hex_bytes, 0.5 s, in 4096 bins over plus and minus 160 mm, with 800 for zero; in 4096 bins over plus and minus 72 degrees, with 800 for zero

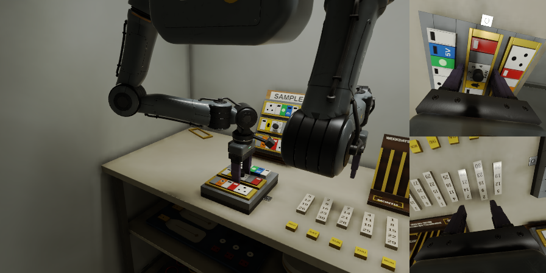R 391 367 697, 1 100 0, -82 1 58, 55. L 120 444 808, 0 100 0, -58 0 -81, 62. Base. Camera 500, 0 35 94, 100 1 0

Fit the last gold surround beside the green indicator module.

8008008008008008006B175276D667801801815580800800800
